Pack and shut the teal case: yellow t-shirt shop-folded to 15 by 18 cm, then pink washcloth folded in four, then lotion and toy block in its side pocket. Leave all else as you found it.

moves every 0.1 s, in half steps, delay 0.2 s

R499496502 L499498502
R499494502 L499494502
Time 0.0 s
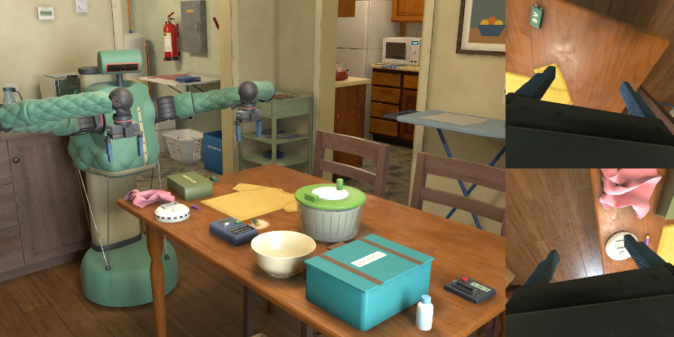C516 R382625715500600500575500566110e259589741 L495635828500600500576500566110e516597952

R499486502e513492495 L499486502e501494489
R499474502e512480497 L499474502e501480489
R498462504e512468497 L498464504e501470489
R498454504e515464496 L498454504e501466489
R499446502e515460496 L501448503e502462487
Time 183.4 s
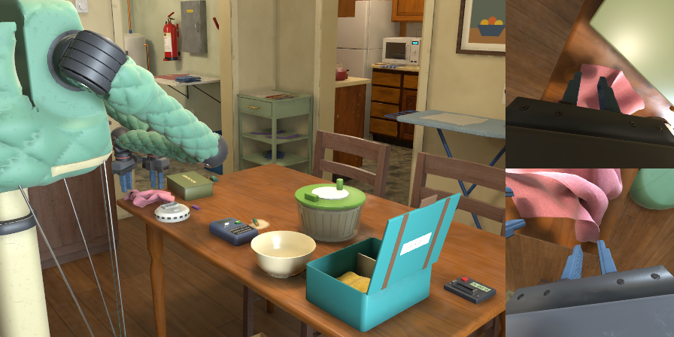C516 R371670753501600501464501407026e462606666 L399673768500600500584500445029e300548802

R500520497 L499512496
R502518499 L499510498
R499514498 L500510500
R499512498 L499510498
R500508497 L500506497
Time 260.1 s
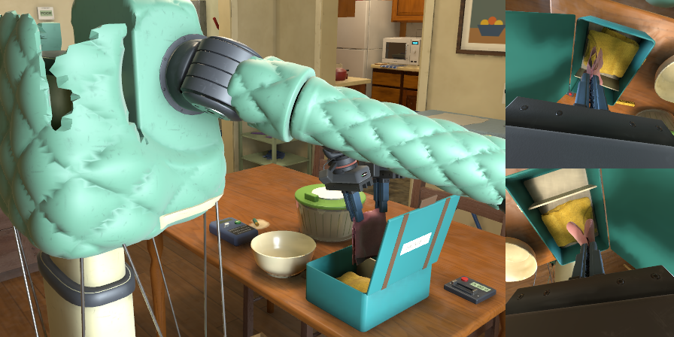C516 R578620552500596470558476422003e604564446 L560620539528596491441524577004e508568663

R508536480492500492500e506482504 L508538480492500492500
R510534484492500494500e506486506 L508534484490500492500
R506532486492500494500e500506506 L506534484490500494500
R506528488494500494500e498512502 L506530486494500496500
R506528488496500496500 L504528488496500496500
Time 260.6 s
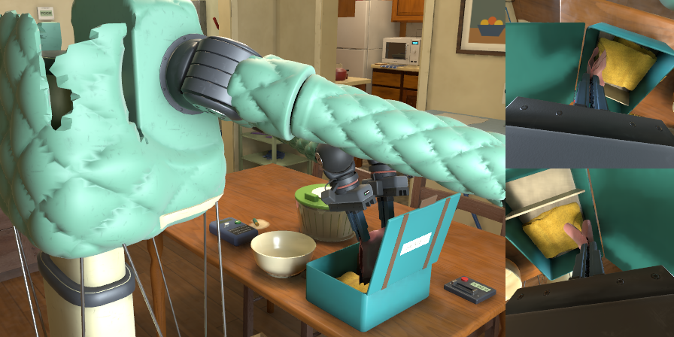C516 R581630547506593463557467425003e604562446 L563630534534593484443534575004e505577661

R506528488 L504526488
R504524490498500498500 L504524490498500498500
R504522490 L504522490496502498500
R504520492496500496500 L504522492e496514494
R504518494 L502518494496500498500e498510494
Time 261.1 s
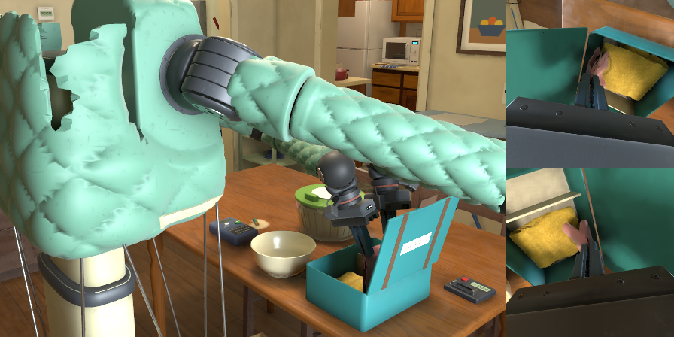C516 R583637544507592461556464425003e603564444 L565637530536592482444537574004e504583659

R502514496 L500514494
R500510496498500498500 L500510496498500498500
R498506498 L498506496
hold
R498498500
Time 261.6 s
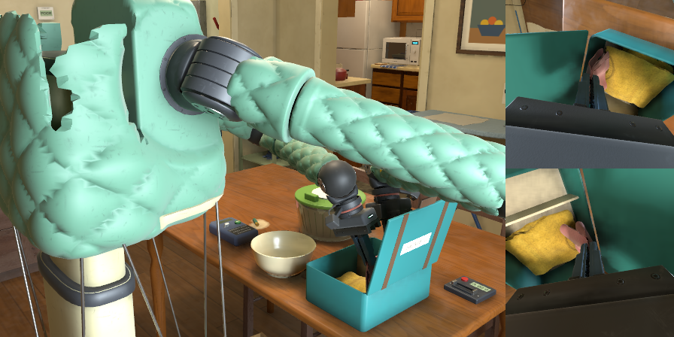C516 R584642542509591459555461426003e603566445 L567642529537591480445539574004e503585658

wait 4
R498496500
hold
hold
R498496500
hold
hold
hold
Re506490506
Re512474512
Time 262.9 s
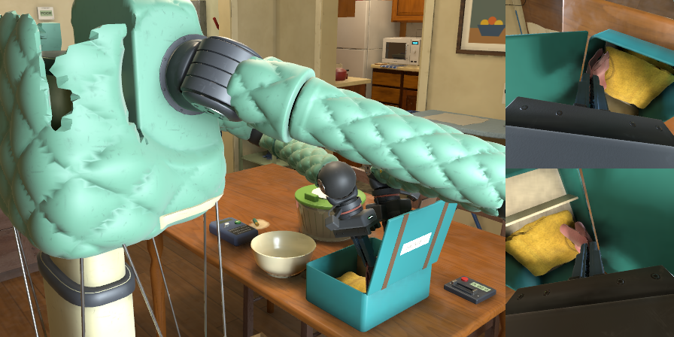C516 R584642542509591459555461426003e603566444 L566642529537591480445539574004e503585658

R498496502e516464514
Re516464516
Re516464516
Re516460518
Re514464518 L498496500
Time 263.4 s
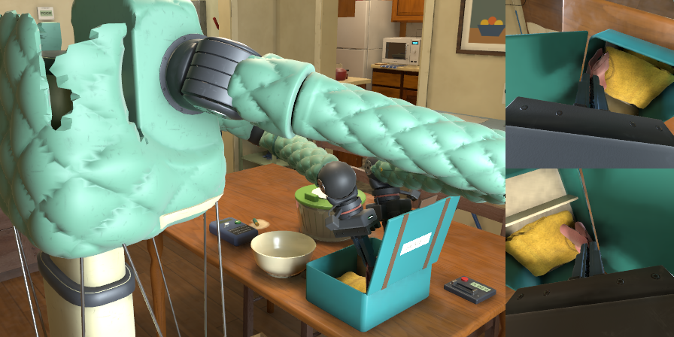C516 R584642542509591459555461426003e606557447 L566642529537591480445539574004e503585658

Re514462518
Re514462520
Re514460522
Re512464522
Re512462522
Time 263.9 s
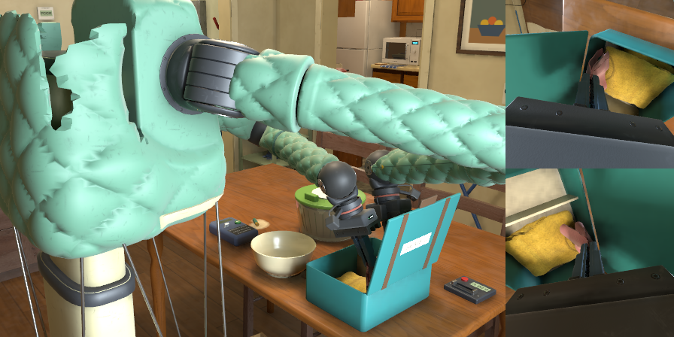C516 R584642542509591459555461426003e609549451 L567642529537591480445539574004e503585658

Re512460528
Re512458530
Re510460528
Re510460528
hold
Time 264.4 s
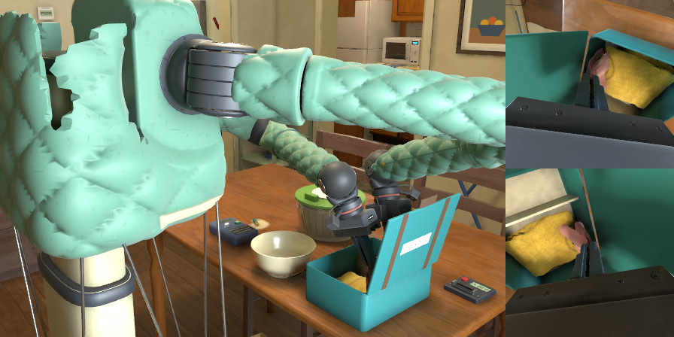C516 R584642542509591459555461426003e613536458 L567642529537591480445539574004e503585658

hold
hold
hold
hold
R496504502 L494504502
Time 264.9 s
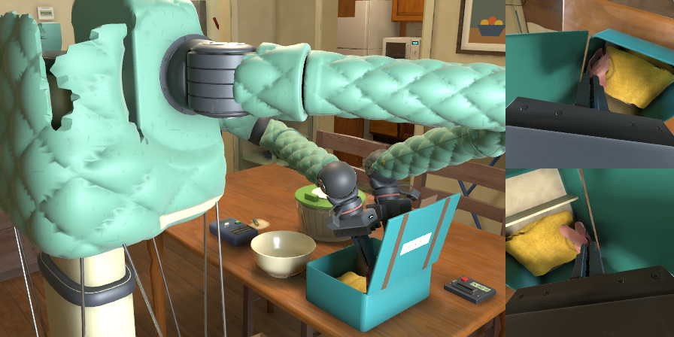C516 R584642542509591459555461426003e613533459 L567642529537591480445539574004e503585658

R494510504 L494510504
R492516508e504510524 L492516508
R490518512e506508526 L490518512
R486516516 L486518516
R482514520 L482514520
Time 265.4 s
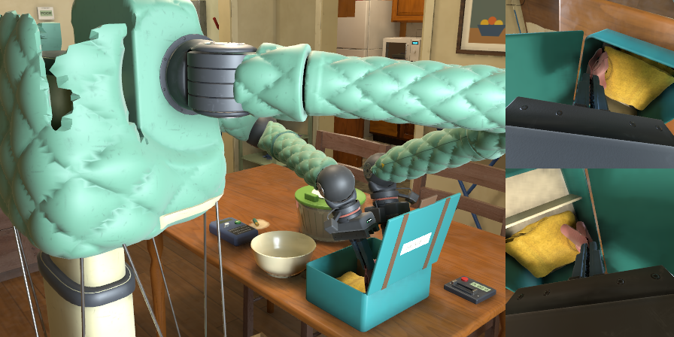C516 R583645544509591459555461426003e614534463 L566645531537591480445539574004e501587659

R480512522 L480510522
R480512524 L480512522e482500520
R482512522502500500500 L480514522e484500518
R482514522 L482514520502500500500e486502514
R482516520502500502500 L482516520502500502500e488502512
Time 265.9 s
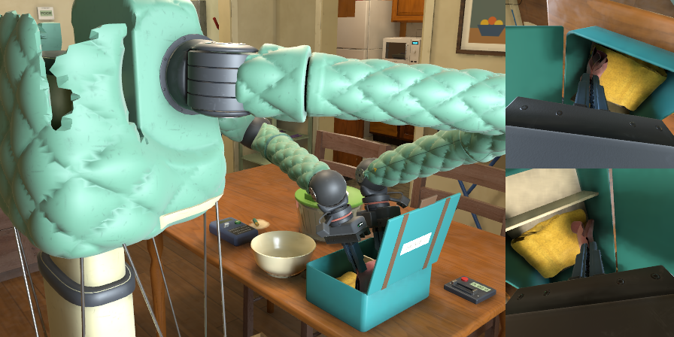C516 R579649549509591459555461426003e615537470 L561649536537591480445539574004e497588664

R484514520504500502500 L482514520502500502500
R486514518 L484514518502500502500
R486512516 L486512514
R488508512502500500500 L488508510
R492504508 L490506508502500500500
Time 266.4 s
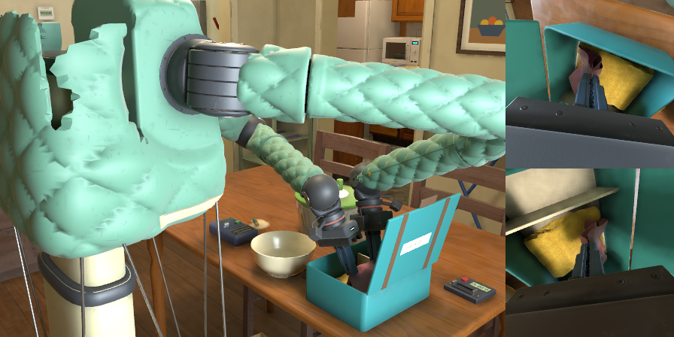C516 R575654554508592461556463425003e615541476 L558654541535592482444537574004e493589667

R496502504
hold
hold
hold
hold
R494500506502498500500 L492502504500500502500
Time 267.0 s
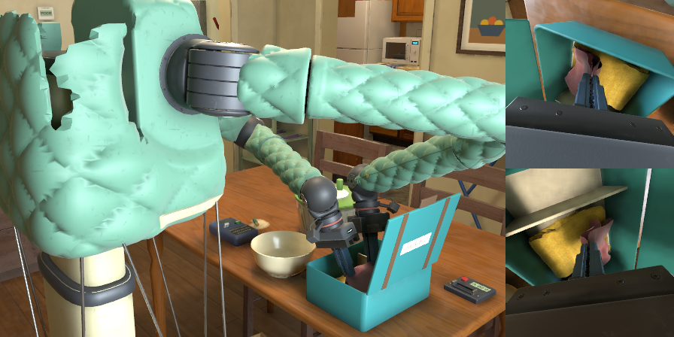C516 R575655555507592462556464425003e615542477 L557655542535592483444536575004e492590668

R490504510502498502500 L490506510502500502500
R486510514504500504500 L486510514504500504500
R486514516506500504500 L484512516506500504500
R484516518508500504500 L484516518506500504500e500494504
R484516518508500504500 L484518518506500506500
R484518518508500506500 L484518516508500506500
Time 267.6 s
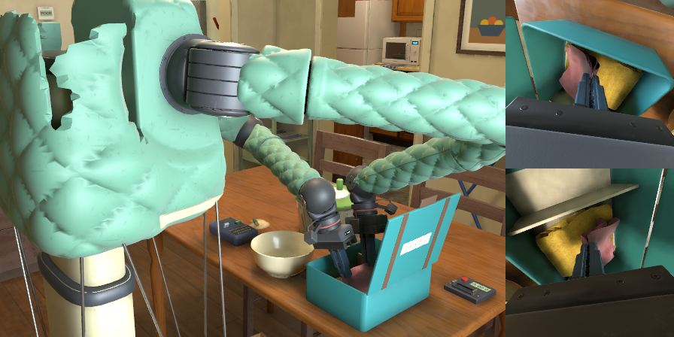C516 R572658558505593465557468424003e615545478 L555658545533593486443532576004e491589669

R484520518508500506500 L484520516510500506500
R486520518510500506500e498516504 L484520518510500508500
R486518518512500508500e498512500 L486518518512500508500
R488516516512500508500 L486516514510500508500
R488516512510500506500 L488516512510500508500
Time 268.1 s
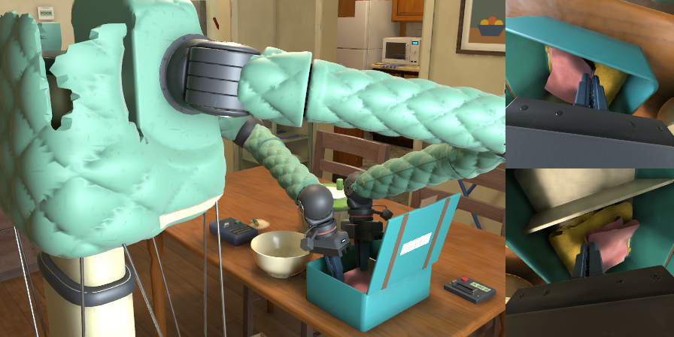C516 R569663563499596472559478422003e615548479 L551664550527596493441522578004e492589668

R490512508508500504500 L490512510
R494508506506500502500 L492506506504500504500
R496502504 L494502504
hold
R498496502500500500500
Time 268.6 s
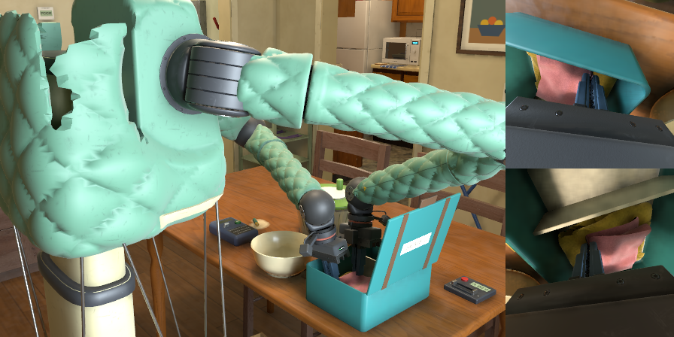C516 R567667565495597478560486421003e614551477 L549667552522597499440515579004e493589668

hold
hold
R498498500504500502513 L498498500504500502512
R498498500506500504523 L498498500508500504522
R498496500510500506500 L496496500510500506500e524486484
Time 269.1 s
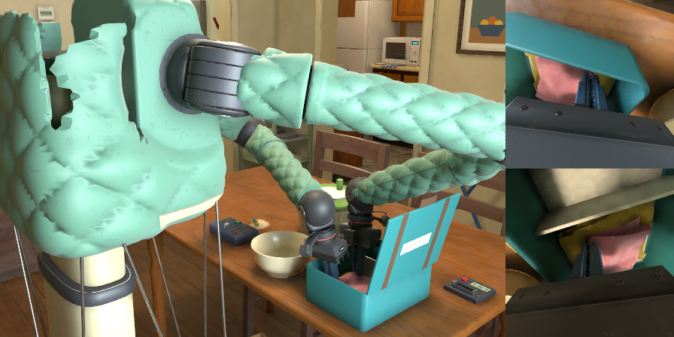C516 R567667565494598479560486421003e614551477 L549667552522598499440514579004e494588667

R496496502510500506500 L496496500510500508500
R494494502506500504500 L496494502
R492492504 L494492504
R492484506 L492484506
R492478506 L492478506
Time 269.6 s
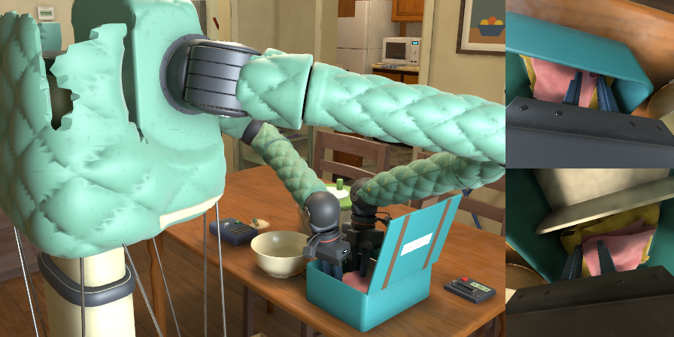C516 R567667566490598485560494420026e614551473 L549667552517598506440506579026e497586665

R494468504 L494468504502500500500
R496456502 L496456502
R498440500e504470490 L498440500e512468510
R498424500e504462486 L498426500e514458512
R498412500502500502500e502458478 L498412502502500502500e516454510
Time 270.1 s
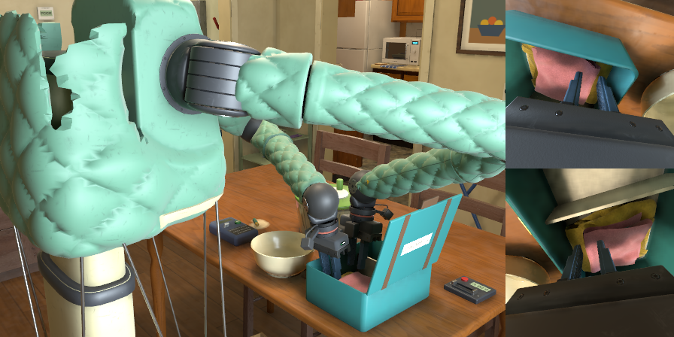C516 R566659567490598485560494420026e614546471 L548659553517598507440505580026e499581667

R496404500504500504500e500456474 L498402500e520450506
R496404500 L496404500504500502500
R496416500502500502500 L496416500504500504500
R498432500504500504500 L498434500504500504500
R498456500 L498456500504500502500
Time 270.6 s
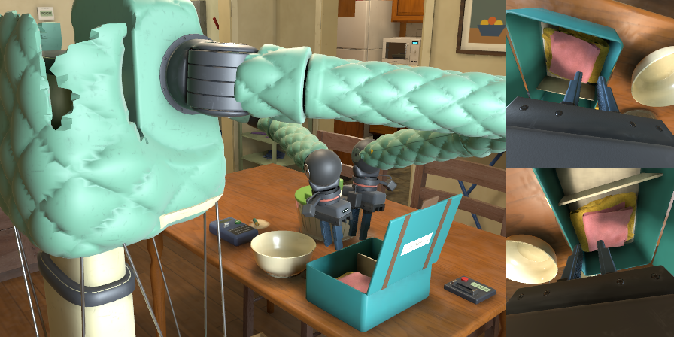C516 R566636567488599488560497420026e614535464 L548637554516598508440503580026e503569668

R498476502502500502500 L498474500
R496490502
hold
hold
hold
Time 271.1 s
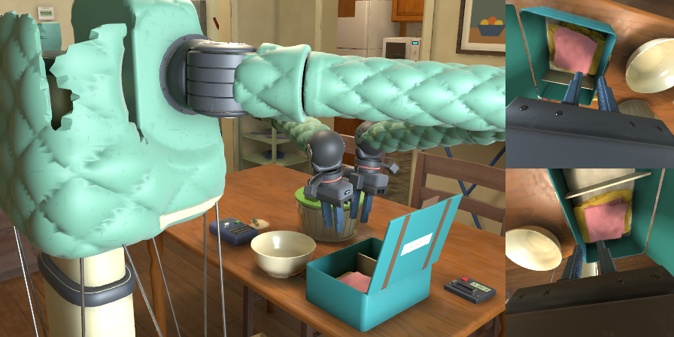C516 R566628567486599490560500420026e614533461 L548629554514598510440500580026e505566668

hold
L498498498
hold
R498498500
L498498500
hold
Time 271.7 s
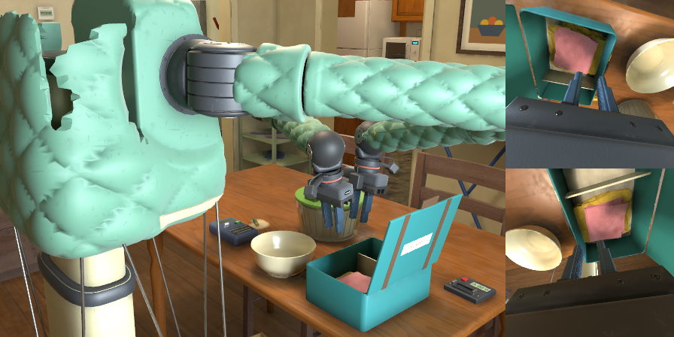C516 R566628567486599490560500420026e613533461 L548629553514598510440500580026e505566668

hold
R506494508500500500503 L500488520500500500503e492486516
R520492518500500500506 L504478542500500500506e480476534
R532490530 L509468568e463470554
R542490536500500500504 L511462586500500500510e453464563
R544488538 L513458596e447460567
R546488538500500498503 L515460598500500500503e443460565
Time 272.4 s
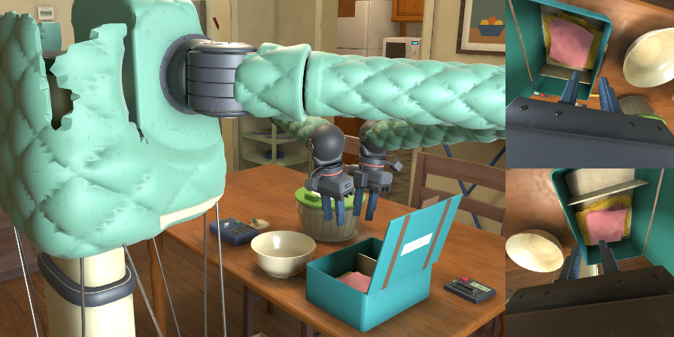C516 R571627571486598490560500420036e614532464 L550624564514598510440500580036e499560677

R542492534 L517468596
R542494532500500500503e506494530 L517474596500500500504
R540496532502500498500 L519482600500500502500
R540496534502500496503 L519488602498498504503
R538498532502500496500 L521492604496498506500e440486543
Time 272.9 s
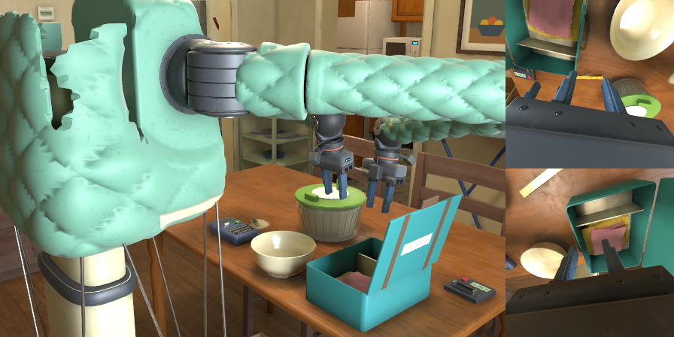C516 R583626580486598490560500420042e615530470 L555616589514599510440500580043e483551693

R536498530502500496503 L521492606494498506503e442482539
R534500528502500496500 L523492608496496506500
R534500528504500496500 L523492608496496506504
R534502528504500496500 L525494610496498506500
R532502528502500496505 L525494608494498506503
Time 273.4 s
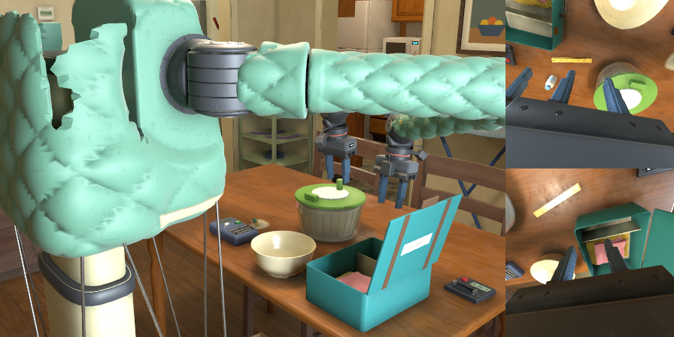C516 R593626588489599491560500420048e616530474 L561615614509599507438500579049e470547702

R532504528502500496500 L525494608494496506500e470492516
R532504526504500496500 L525494610496496506503
R532504526504500494500 L527494606496498506500
R530504526504500494505e502506534 L527496604496498506503
R528506526e502508538 L527496600496498504500
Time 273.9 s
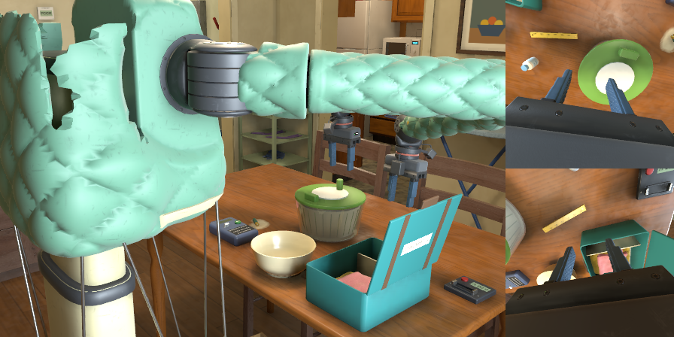C516 R603628596492599494560500420053e616532480 L569614646502600502436500577059e458544708

R530506524502500496503e502508536 L525496598496496504504
R530508524502500496500 L523498590496496506500
R530506524504500496500 L525496586496498506500
R528510524504500496500 L527504582e526504488
R530516524502500496504 L525516580498500502504e528508486
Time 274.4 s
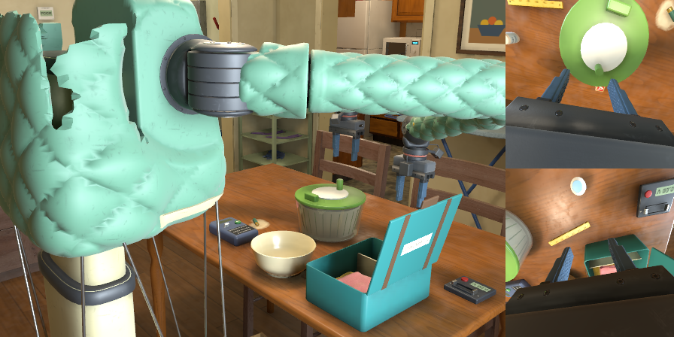C516 R611631603495600496560500420061e617532485 L576614671497600497434500575066e457544709

R528520524502500496500 L523530574498500502500e534518482
R526524524502500496503 L523542574
R526528522 L523552570500500502500
R528530522502500496500 L523558568500500502504
R524530518 L519556558
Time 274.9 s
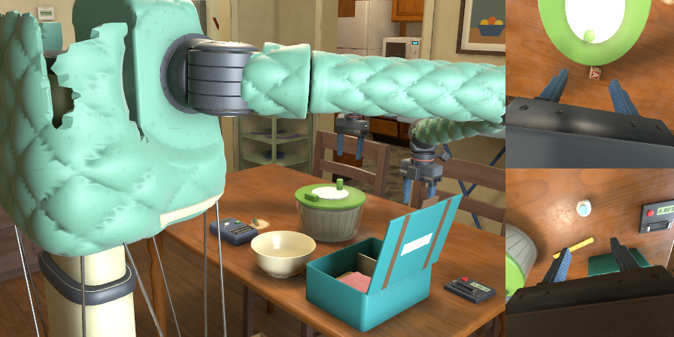C516 R620637609498600498560500420068e617536492 L584622692494600494434500575070e462547706

R520526516502500496500 L515552550500500500500
R516518512 L512538536500500500500
R508512508502500498503 L508524524500500500500
R502506504 L504510510e536512478
L500502502e532508482
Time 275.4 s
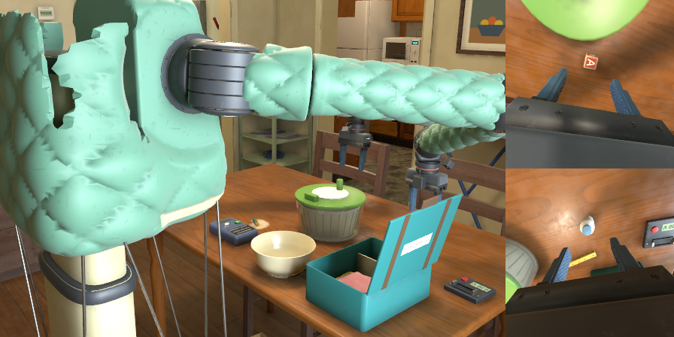C516 R626644614500600500560500420068e616540496 L589635706492599493434500575074e468553702

Le524504486
hold
hold
hold
hold
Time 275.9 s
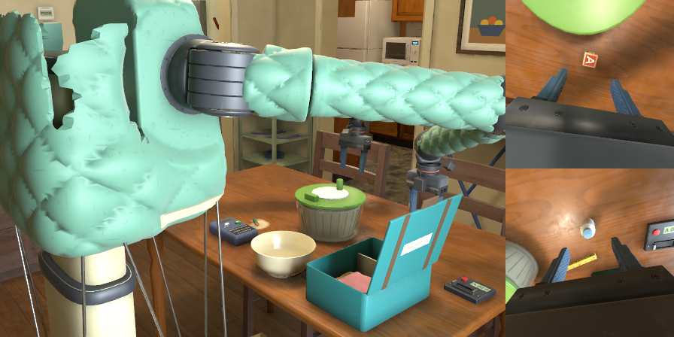C516 R626645614500600500560500420071e616540497 L589636706492599493434500575074e468553702

hold
R498502500500500500497 L498512500
R498510500 L498530502500500500496
R498520502 L496552502
R498526504500500500496 L496562502500500500496
R498528504e496518532 L496564502
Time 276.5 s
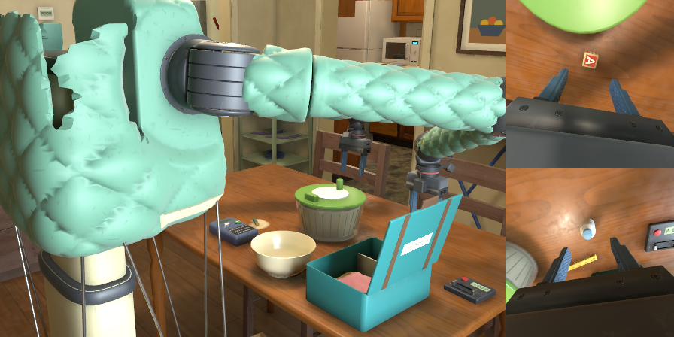C516 R626647615500600500560500420068e616542497 L589643707492599493434500575070e469556701

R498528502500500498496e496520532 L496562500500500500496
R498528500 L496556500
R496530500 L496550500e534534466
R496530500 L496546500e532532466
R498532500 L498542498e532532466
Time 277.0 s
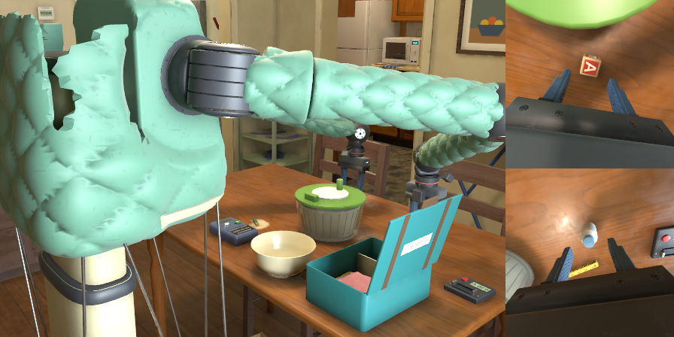C516 R626655615500600500560500420060e615544500 L589658707492599493434500575063e471563697

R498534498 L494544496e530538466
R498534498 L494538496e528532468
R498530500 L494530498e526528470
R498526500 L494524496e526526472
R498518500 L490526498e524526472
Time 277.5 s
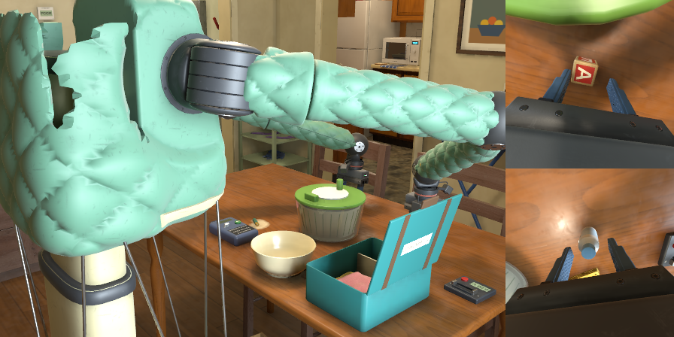C516 R626665615500600500560500420060e614550503 L589669707492599493434500575063e474569694

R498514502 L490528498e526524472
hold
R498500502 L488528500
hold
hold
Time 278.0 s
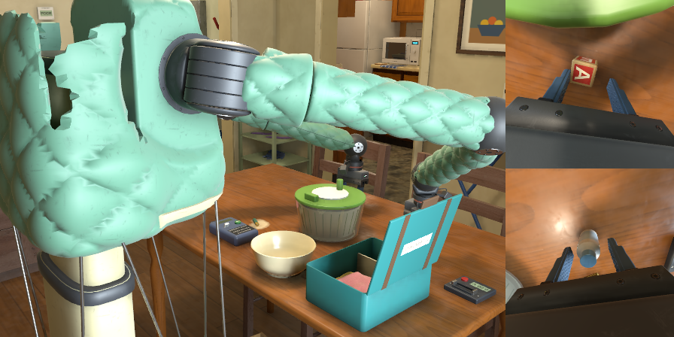C516 R626669615500600500560500420060e614552504 L589669706495600492434503575063e473570694

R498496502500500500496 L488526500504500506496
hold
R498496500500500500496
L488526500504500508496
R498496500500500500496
